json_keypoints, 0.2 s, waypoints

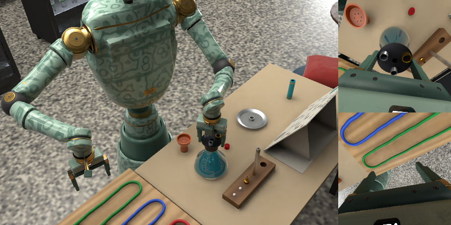R 415 -390 214, 0 0 -100, 0 -100 0, 110. L 473 96 176, 0 1 -100, 78 62 1, 83. Base. Camera 1249 -502 1213, -66 35 -67, 52 85 -6
{"right": {"points": [414.5, -389.6, 333.8, 414.5, -324.7, 213.7, 414.6, -454.7, 213.8]}, "left": {"points": [472.8, 94.7, 295.8, 513.7, 128.3, 176.3, 432.5, 64.2, 175.3]}, "base": [0.0, 0.0, 0.000]}

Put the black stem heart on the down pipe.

{"right": {"points": [415.3, -389.8, 332.5, 415.2, -324.9, 212.5, 415.3, -454.9, 212.6]}, "left": {"points": [473.3, 93.8, 292.0, 516.8, 109.9, 171.9, 428.3, 80.4, 172.1]}, "base": [0.1, 0.1, 0.000]}
